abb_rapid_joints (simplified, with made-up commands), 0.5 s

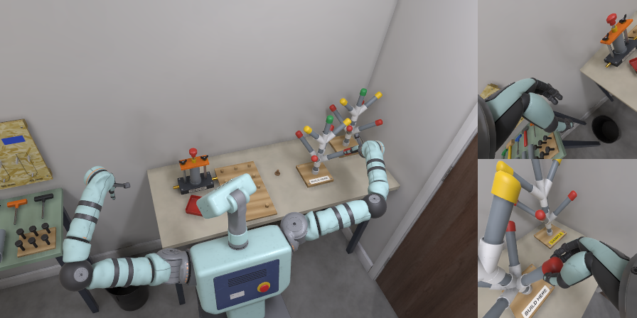R joints 113 123 -103 76 129 -61 77, 460 -678 235, 54 46 -71, 35 -89 -31, 24, tips 14 21 105, 22 59 106, 4 57 105. L joints 68 125 -22 113 141 -90 53, 418 381 363, 0 0 -100, -100 0 0, 40, tips 12 -13 105, 20 -66 106, 5 -65 105. Torso joints 148. Base. Camera -509 231 1417, 65 -24 -72, -31 -95 3
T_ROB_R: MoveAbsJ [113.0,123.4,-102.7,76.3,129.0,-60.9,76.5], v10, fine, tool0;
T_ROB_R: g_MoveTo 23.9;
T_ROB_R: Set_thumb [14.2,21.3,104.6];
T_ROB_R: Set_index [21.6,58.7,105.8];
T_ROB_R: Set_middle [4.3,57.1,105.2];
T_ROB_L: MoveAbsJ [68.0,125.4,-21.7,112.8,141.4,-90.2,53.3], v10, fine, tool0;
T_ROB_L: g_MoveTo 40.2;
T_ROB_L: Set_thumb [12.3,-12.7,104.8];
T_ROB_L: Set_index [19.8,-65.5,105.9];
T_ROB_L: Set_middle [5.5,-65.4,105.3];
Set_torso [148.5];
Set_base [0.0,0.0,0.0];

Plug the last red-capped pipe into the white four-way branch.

T_ROB_R: MoveAbsJ [113.4,123.7,-101.4,74.3,130.6,-63.8,75.5], v30, fine, tool0;
T_ROB_R: g_MoveTo 41.2;
T_ROB_R: Set_thumb [13.1,11.9,104.6];
T_ROB_R: Set_index [20.5,66.5,105.8];
T_ROB_R: Set_middle [4.8,66.7,105.3];
T_ROB_L: MoveAbsJ [68.2,125.6,-21.9,112.9,141.5,-90.1,53.2], v10, fine, tool0;
T_ROB_L: g_MoveTo 40.6;
T_ROB_L: Set_thumb [12.4,-12.5,104.8];
T_ROB_L: Set_index [19.8,-66.2,105.9];
Set_base [0.0,0.1,0.0];
